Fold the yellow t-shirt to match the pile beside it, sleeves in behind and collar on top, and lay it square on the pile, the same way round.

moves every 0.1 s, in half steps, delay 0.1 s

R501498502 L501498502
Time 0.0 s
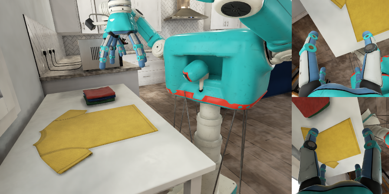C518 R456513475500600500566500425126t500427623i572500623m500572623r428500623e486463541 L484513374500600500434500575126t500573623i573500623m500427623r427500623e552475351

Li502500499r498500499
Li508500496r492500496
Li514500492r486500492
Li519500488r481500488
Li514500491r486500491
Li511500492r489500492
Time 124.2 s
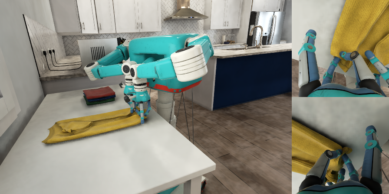C518 R478584466500600500600500502000t500498622i579500620m500512621r415500617e418537506 L491583437500600500400500499000t500506622i577500622m500492621r421500620e532516379

R508466502i498500501 L507466501r500500499
R505466502i497500501e496470489 L505464502r499500499
R503462501e490452487 L504462503r501500500
R501462502e492458490 L501462502r502500501
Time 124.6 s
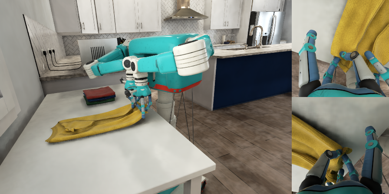C518 R480577466500600500600500502000t500498622i578500621m500512621r415500617e418533504 L493576438500600501400500499000t500506622i576500622m500492621r422500621e533511378

R501460502e496470493 L501460502
R501460502e496464493 L501458502
R501458502e493450492 L503460501
R503458501e496456493 L500458500r501500500
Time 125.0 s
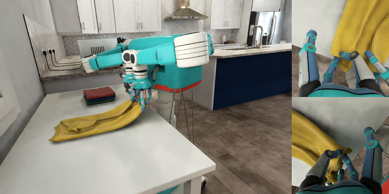C518 R480569466500600500600500502000t500498622i576500622m500512621r415500617e417524502 L493568438500600500400500499000t500506622i576500622m500492621r424500622e533506378

R503460501e497468495 L501458502
R501460502e496462497 L501458502
R501458502e496448497 L503460501
R501458502e496454500 L500458500
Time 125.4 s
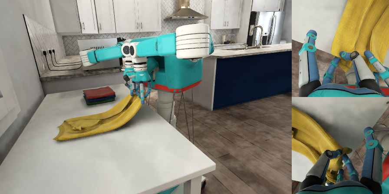C518 R480560466500600500600500502000t500498622i576500622m500512621r415500617e416515500 L493560438500600500400500499000t500506622i576500622m500492621r425500622e534500378

R501462502500502500500e501470497 L501460502
R501462502e500460500 L501460502
R501462502e499450503 L503464501
R502462499e503460501 L500464500
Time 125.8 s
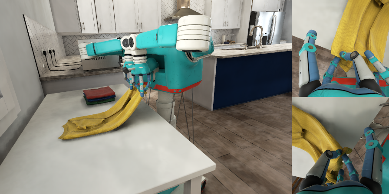C518 R480552467500600500600500501000t500498622i576500622m500512621r415500617e416506500 L493551438500600500400501499000t500506622i576500622m500492621r425500622e535495378

R503468501e501476502 L501468502e501490502
R501470502 L500468500e504480503
R501474502 L501474502
R503476501 L501476502
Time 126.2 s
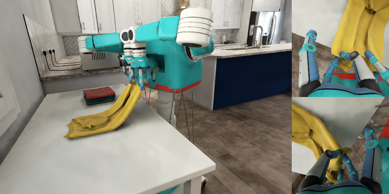C518 R480545466500600500600500501000t500498622i576500622m500512621r415500617e416498501 L493545437500600500400500499000t500506622i576500622m500492621r425500622e536491379

R501484502
hold
R501498502 L503498501
hold
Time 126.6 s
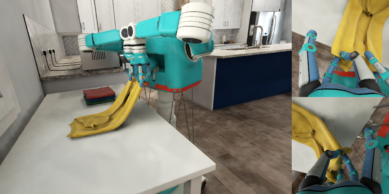C518 R480542467500600500600500501000t500498622i576500622m500512621r415500617e416496501 L493542438500600500400500499000t500506622i576500622m500492621r425500622e536489379

hold
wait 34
R492498498 L490498499
R482498496 L482498496
R476498495 L476498493
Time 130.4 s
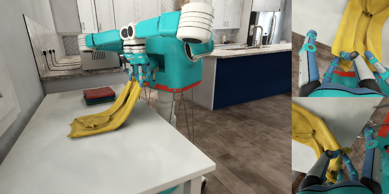C518 R479542466500600500600500502000t500498622i576500622m500512621r415500617e416497501 L492542437500600500400500499000t500506622i576500622m500492621r425500622e536489379

R476498493 L473498492
R475498491 L471498493
R472498491 L468498492
R469498490 L468498492
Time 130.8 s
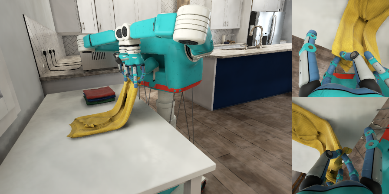C518 R473542464500600500600500501000t500498622i576500622m500512621r415500617e413497504 L486542436501600500400501499000t500506622i576500622m500492621r425500622e533490380

R467500491 L467500491
R467502491 L466500492
R467502491 L466502492
R467500491 L465502490499500503500
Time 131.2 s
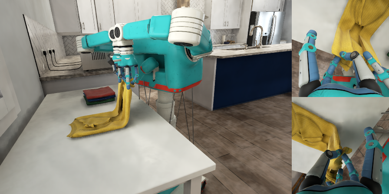C518 R466543462500600500600500501000t500498622i576500622m500512621r415500617e410498507 L478542433501600500400501499000t500506622i576500622m500492621r425500622e529491382

R466500489 L465502490
R465504490 L463502491
R465506490 L462506489
R465510490 L464510488
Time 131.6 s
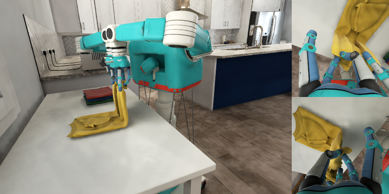C518 R458544460500600500600500501000t500498622i576500622m500512621r415500617e408499511 L470543431500600500400500499000t500506622i576500622m500492621r425500622e525493383

R465512490 L465514490
R465518490 L465518490
R465522490 L465522490
R466524489 L465524490
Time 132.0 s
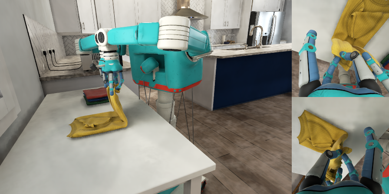C518 R451547457500600500600500501000t500498622i576500622m500512621r415500617e406502514 L463546429500600500400500499000t500506622i576500622m500492621r425500622e521495386

R466524489 L465526490
R467526491 L466528489
R467528491 L467530491
R470528492 L470528492
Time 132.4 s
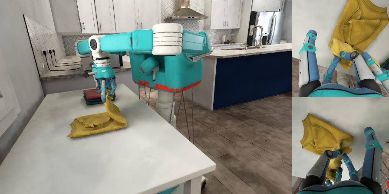C518 R442554455500600500600500501000t500498622i576500622m500512621r415500617e404505516 L454553426500600500400500499000t500506622i576500622m500492621r425500622e516499388

R470526492 L470526492
R472526491 L470526492
R472526491 L472526491
R473526492 L475526491
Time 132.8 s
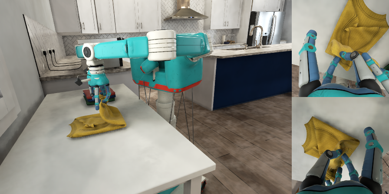C518 R435561452499600500600501501000t500498622i576500622m500512621r415500617e403509517 L447560424500600500400500499000t500506622i576500622m500492621r425500622e512503391

R476524493 L475526491
R477524492497500499500 L476526493
R477526492 L476526495
R478526494500500500500 L477526492500500500500
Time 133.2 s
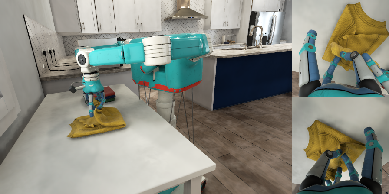C518 R430566451499600500600501501000t500498622i576500622m500512621r415500617e403512518 L441566422500600500400500499000t500506622i576500622m500492621r425500622e508507395

R478524494 L478524494
R480522493 L481524495
R483522494 L481522495
R485522494 L484522495
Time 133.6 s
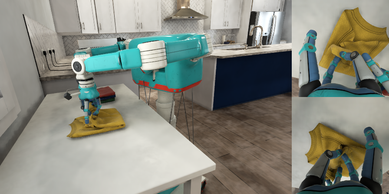C518 R424573449500600500600500501000t500498622i576500622m500512621r415500617e403515518 L436573420500600500400500499000t500506622i576500622m500492621r425500622e505511398

R486522496 L486522496
R486520496 L486520496
R486518496 L488518495
R489516497 L489516497
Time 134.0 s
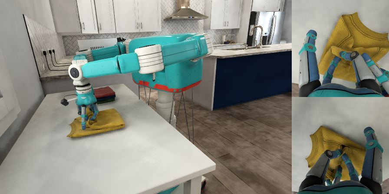C518 R421578447500600500600500501000t500498622i576500622m500512621r415500617e404518518 L432578419500600500400500499000t500506622i576500622m500492621r425500622e502514402

R492514498 L492514498
R496506500 L496508500
hold
hold
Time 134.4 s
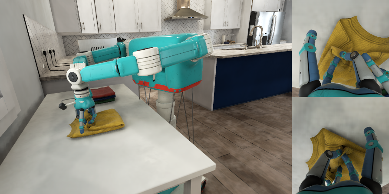C518 R419582447500600500600500502000t500498622i576500622m500512621r415500617e404520518 L430581418500600500400500499000t500506622i576500622m500492621r425500622e501516404

hold
R500500500 L497498499
L495500498
R500502500 L493500499
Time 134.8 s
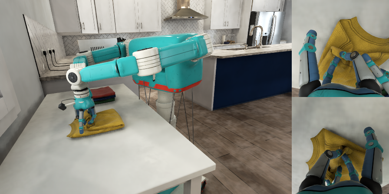C518 R419582447500600500600500501000t500498622i576500622m500512621r415500617e404520518 L430582418500600500400500499000t500506622i576500622m500492621r425500622e501516404

R500502500 L493500499
R500504500 L492500498
R500504500 L494502497
R500502500499500498500 L495502498
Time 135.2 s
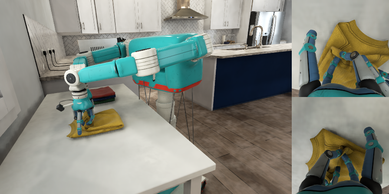C518 R419583447500600500600500501000t500498622i576500622m500512621r415500617e405520518 L428582417500600500400500499000t500506622i576500622m500492621r425500622e499517407

R501500502 L496500500499500498500
R501498502500502500500
R501498502 L500498500
hold
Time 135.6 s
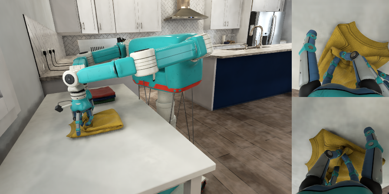C518 R418584447500600500600500501000t500498622i576500622m500512621r415500617e405521518 L427583417501600500400501499000t500506622i576500622m500492621r425500622e498517409

hold
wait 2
R500496500500498500500t500523479i502500499m500467471 L501496502501500502500t500476480i501500499m500531471r498500499
Rt500503493i509500495m500485489r495500496 Lt500495493i509500495m500512490r490500495
Rt500478500i514500492m500512500 L500498500t500519500i514500492m500484501r487500493
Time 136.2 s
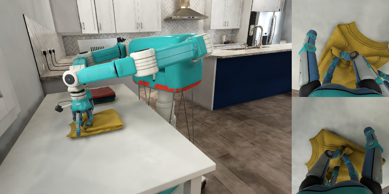C518 R418584447500600500600500501001t500498622i576500622m500512621r415500617e405521518 L427583417500600500400500499000t500506622i576500622m500492621r425500622e498517408

Rt500474501i516500490m500523502r490500492 Lt500527502i515500491m500473503r484500490
R500498500t500469501i513500491m500529504 L500498500t500529502i512500492m500469504r487500491
Rt500483501m500518503r494500495 Lt500514501i508500494m500481502
R500498500t500494501m500507501 L500498500t500504500m500493500r495500496
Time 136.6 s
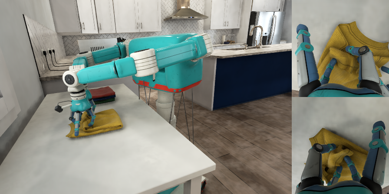C518 R418584446500600500600500502043t500472623i592500612m500528622r406500611e405521518 L426583417500600500400500499046t500531623i592500613m500472623r408500612e498517408

R498498501 L498498501t500499500
Rt500501500i501500499m500499500 Lm500501500
Li501500499
R500498500 L500496500
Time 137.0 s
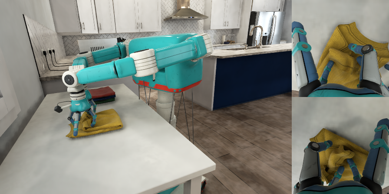C518 R418584446500600500600500502056t500465623i596500609m500535623r404500609e405521517 L426583417500600500400500499057t500535623i596500609m500465623r404500608e498517409

R498498501
L500498500
R500498500 L500498500
R500498500
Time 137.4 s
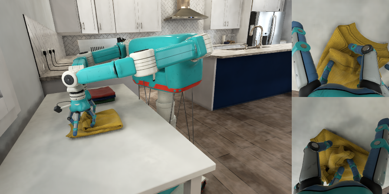C518 R417584446500600500600500502056t500465623i596500609m500535623r404500609e405521518 L426583417500600500400500499056t500535623i596500609m500465623r404500608e497517409

L500498500
L498498501
R500498500
hold
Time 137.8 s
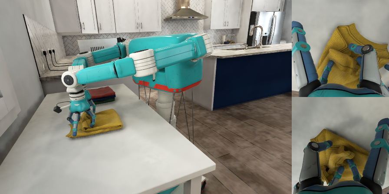C518 R417584446500600500600500502056t500465623i596500608m500535623r404500609e405521517 L425584417500600500400500499056t500535623i596500609m500465623r404500608e497518410

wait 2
R501496502
R498498501 L500498500
R495498498 L496498497499500503500
R492500498 L492498498500500504500
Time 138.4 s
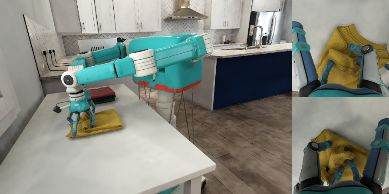C518 R417585446500600500600500502056t500465623i596500608m500535623r404500609e405521517 L425584416500600500400500499056t500535623i596500609m500465623r404500608e497518410

R492500498501500502500 L492498498500500504500
R489500497 L490498499498500505500
R488498495 L489496497499500507500
R486496496 L488496495499500507500
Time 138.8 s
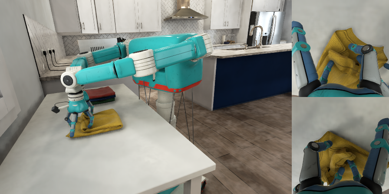C518 R415585445500600500600500502056t500465623i596500608m500535623r404500609e405521517 L423584416496600500400496499056t500535623i596500609m500465623r404500608e497518411

R486496496499500503500 L487496493499500507500
R484496495 L487496493500500509500
R484496495500500504500 L484494493500500509500
R484494495500500504500 L486494492499500510500
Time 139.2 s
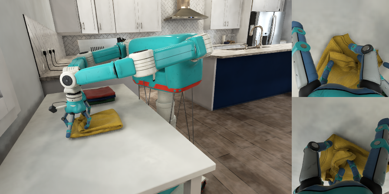C518 R411585444498600500600502502056t500465623i596500608m500535623r404500609e406521516 L419583414490599500401490499056t500535623i596500609m500465623r404500608e497518411

R485494497500500504500 L485492494499500510500
R485496497500500504500 L484492493500500509500
R482496496500500504500 L484494493500500509500
R481496495498500505500 L484496493500500509500
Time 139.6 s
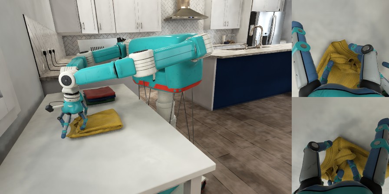C518 R407585443495600501600505502056t500465623i596500608m500535623r404500609e406520515 L416582412483599500401483499056t500535623i596500609m500465623r404500608e496518411

R482496496 L486496492499500507500
R484496495499500503500 L485496494499500507500
R484494495499502503500 L484494493499500507500
R484496495500500504500 L487494493499500507500
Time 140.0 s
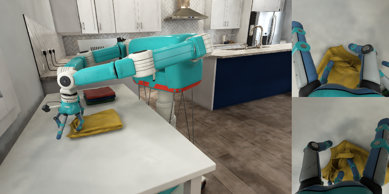C518 R403584442493600500600507501056t500465623i596500608m500535623r404500609e407519514 L412582410478597500403478499056t500535623i596500609m500465623r404500608e496518412

R485496497 L488496495499500507500
R487496498499500503500 L488496495499500507500
R489496497 L490496494
R489498497 L491496496500500504500
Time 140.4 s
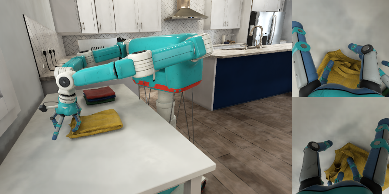C518 R399584441490600500600510502056t500465623i596500608m500535623r404500609e407519513 L409582409473596500404473499056t500535623i596500609m500466623r404500608e495519414

R490498499501500502500 L492496498500500504500
R493496499 L495498498
L497496499499500503500
L500496500
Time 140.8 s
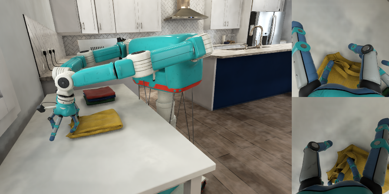C518 R397584440490599501599510502056t500465623i596500608m500534623r404500609e408519512 L407582408471596500404471499056t500535623i596500609m500466623r404500608e494519416

hold
hold
R501498502
R498498501498500501500t500492500m500509500 L500496500t500508500m500491500
R492498498 L496496497499500503500
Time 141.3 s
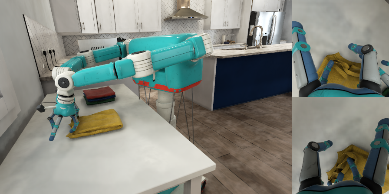C518 R397584440489599500599511502056t500465623i596500608m500535623r404500609e408519512 L407582408470595500405470499056t500535623i596500609m500465623r404500608e494519415

R486496496499500503500m500507500 L492496498498500505500m500493500
R485494494 L491498496499500507500
R485496494500500504500t500499500 L491496496501500506500
R485496494 L492496498501500506500
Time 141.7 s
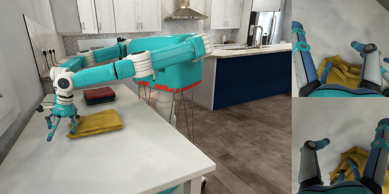C518 R394584439488599500599512502071t500458623i596500608m500542623r404500609e408519511 L405582407467594499406467499071t500542623i596500609m500458623r404500608e494519416

R487496493497500504500 L492494498499500507500
R488494495 L494494497
R490490499 L494492497499500503500
R493484499 L494486501
